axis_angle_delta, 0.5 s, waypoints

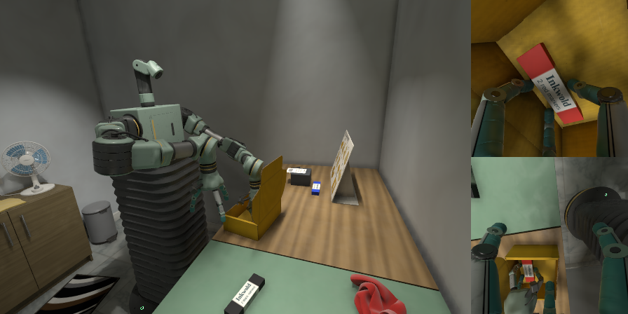R 436 -172 159, 0 4 -100, -78 62 2, 142, tips 0 -82 147, 71 41 146, -70 41 146. L 564 12 26, 14 -2 -99, -98 15 -14, 60, tips 0 41 146, 32 -19 146, -32 -19 146. Base. Camera 836 -792 561, -41 87 -28, 91 41 -7

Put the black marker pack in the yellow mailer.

right position: 0.6 1.6 -1.2; rotation: -0.23 0.12 0.97 1.3; gripper: 12.5; thumb: 0.0 1.2 0.0; index: -1.1 -0.6 0.0; middle: 1.1 -0.7 0.0
left position: 0.0 0.0 1.5; gripper: 6.1; thumb: 0.0 -0.2 0.0; index: 0.1 0.0 0.0; middle: -0.1 0.0 0.0
base: 0.0 0.0 0.0
